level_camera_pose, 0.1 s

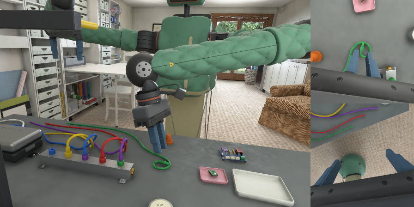R -348 58 809, 0 100 0, -94 0 33, 110. L 24 263 481, 25 95 -15, -52 0 -85, 18. Camera 316, 1 28 96, 100 -4 0
R413515452500600500406500533110 L506566370525595485448500415018

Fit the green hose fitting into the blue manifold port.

R413514453500600500406500533110 L506566370525596485448500415018
